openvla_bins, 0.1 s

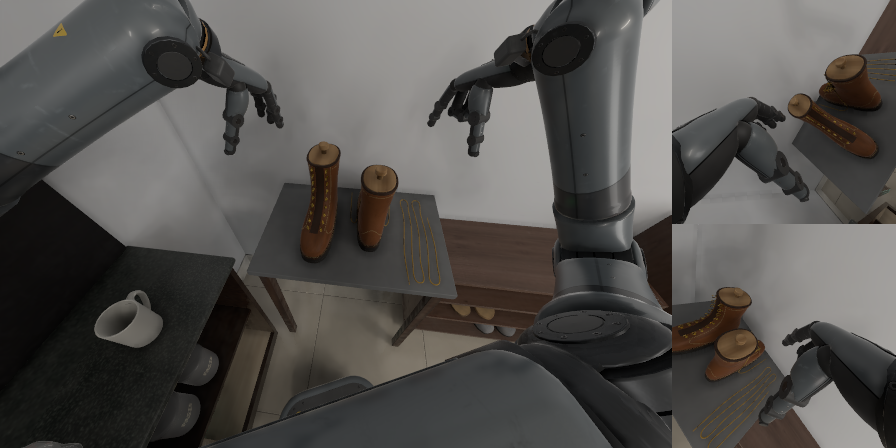R 227 -175 430, 0 65 76, -27 -73 62, 71, tips 17 -13 122, 29 105 124, 6 44 75, -13 40 67. L -152 -170 415, -16 56 81, -49 67 -56, 96, tips 17 13 122, 29 -106 123, 6 -107 125, -18 -107 121. Base. Camera 630, 0 -65 -76

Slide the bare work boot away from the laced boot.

128 128 128 128 128 128 188 128 128 128 128 128 128 128 128 128 128 128 128 131 131 134 132 134 141 255 128 128 128 128 128 128 128 128 128 128 128 128 128 128 128
